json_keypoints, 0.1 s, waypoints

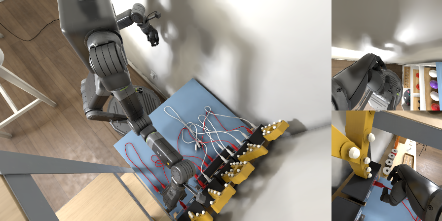R 119 -751 117, 25 -33 -91, -90 -44 -9, 13, tips 17 27 106, 17 67 108, 6 44 74, -10 41 65, -22 39 59. L 261 114 110, 3 -64 -77, -54 -66 53, 8, tips 18 -31 106, 18 -63 108, 7 -44 74, -10 -41 66, -21 -39 60. Base. Camera 77 -608 940, 13 33 -94, 95 -30 3
{"right": {"points": [88.7, -711.4, 226.7, 133.3, -743.4, 118.8, 103.7, -757.8, 115.9], "thumb": [17.3, 27.2, 106.4], "index": [17.2, 66.8, 107.8], "middle": [6.4, 43.6, 73.8], "ring": [-10.3, 40.7, 65.5], "little": [-21.7, 39.0, 59.3]}, "left": {"points": [257.2, 190.3, 202.4, 253.2, 104.7, 117.3, 268.1, 122.9, 102.8], "thumb": [17.5, -30.7, 106.3], "index": [18.2, -63.0, 108.2], "middle": [6.5, -43.7, 73.7], "ring": [-9.8, -40.6, 65.9], "little": [-21.3, -38.8, 59.5]}, "base": [0.0, 0.0, 0.000]}

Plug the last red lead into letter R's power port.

{"right": {"points": [26.7, -665.4, 205.5, 72.7, -696.0, 97.7, 42.7, -711.2, 94.5], "thumb": [17.3, 26.2, 107.1], "index": [17.2, 66.6, 107.8], "middle": [6.4, 43.8, 73.8], "ring": [-10.3, 40.2, 65.9], "little": [-21.0, 38.9, 59.3]}, "left": {"points": [257.0, 189.4, 203.2, 253.2, 104.5, 117.3, 268.4, 123.6, 102.5], "thumb": [18.0, -30.7, 106.1], "index": [18.2, -63.7, 108.2], "middle": [6.5, -43.0, 73.7], "ring": [-9.9, -40.3, 65.2], "little": [-21.1, -38.8, 59.7]}, "base": [-0.1, 0.3, 0.001]}
